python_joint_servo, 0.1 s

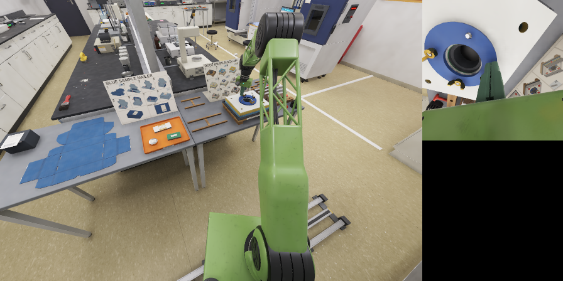R joints -3 49 75 0 55 -154, 1017 57 113, 0 0 -100, 39 92 0, 0. Torso joints 586. Base. Head 5 49. Camera 18 202 704, 66 6 -75, 9 -100 0
arm.servo_j([-0.061, 0.863, 1.315, -0.006, 0.965, -2.681])
arm.gripper.move(0.000)
torso.move(0.586)
base.move(0.000, 0.000, 0.000)
head.move(0.091, 0.850)

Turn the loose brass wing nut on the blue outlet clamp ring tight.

arm.servo_j([-0.060, 0.891, 1.251, -0.003, 1.001, -2.684])
